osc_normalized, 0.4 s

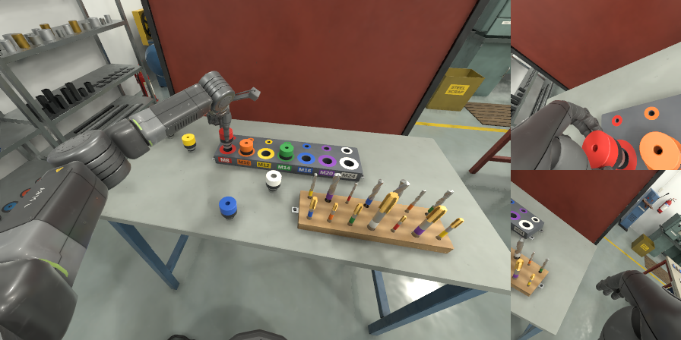R 328 -508 354, 0 0 -100, 100 0 0, 96, tips 15 -12 123, 21 106 124, 4 106 125, -13 107 122, -28 104 102. L 665 269 114, 0 0 -100, -90 -44 0, 40, tips 16 -18 124, 23 -74 125, 6 -73 126, -11 -43 56, -22 -42 51. Base. Head 14 42. Camera 95 18 534, 69 18 -70, 24 -97 -1

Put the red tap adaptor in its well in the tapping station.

[-0.001, 0.001, 0.001, 0.000, 0.000, 0.000, -1.00, 0.000, 0.000, 0.000, 0.000, 0.000, 0.000, 0.000, 0.000, 0.000, 0.000, 0.000, 0.000, 0.000, 0.000, 0.000, 0.002, 0.001, -0.004, -0.010, 0.004, -0.002, 0.48, 0.000, 0.000, 0.000, 0.000, 0.000, 0.000, 0.000, 0.000, 0.000, 0.000, 0.000, 0.000, 0.000, 0.000, 0.000, 0.000, 0.000, 0.000, 0.000, 0.000]
